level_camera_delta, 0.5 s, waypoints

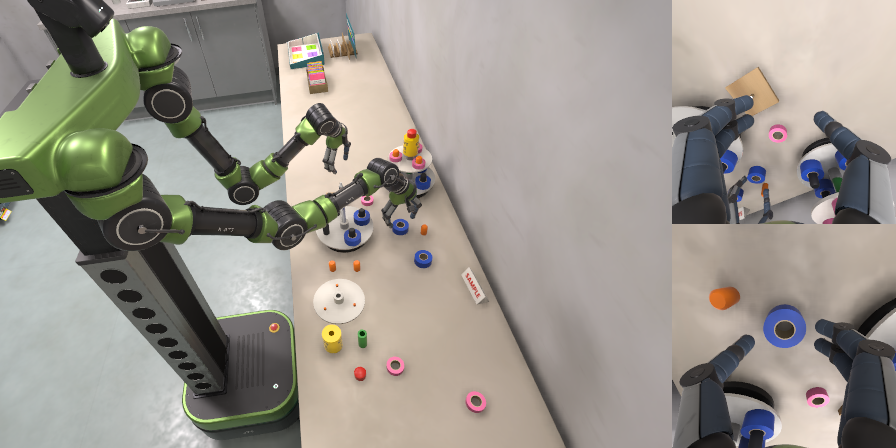R 148 988 929, 0 100 0, -95 0 -32, 67, tips 0 -42 146, 12 42 147, -12 42 147. L -57 912 1149, 0 100 0, 58 0 81, 67, tips 0 42 145, 12 -41 146, -12 -41 146. Base. Camera 1044, -5 73 68, 100 7 0

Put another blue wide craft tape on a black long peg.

R499521500501501500494t500504500i500496500m500496500 L500500498500500500501t500500500i500500500m500500500 B500500500
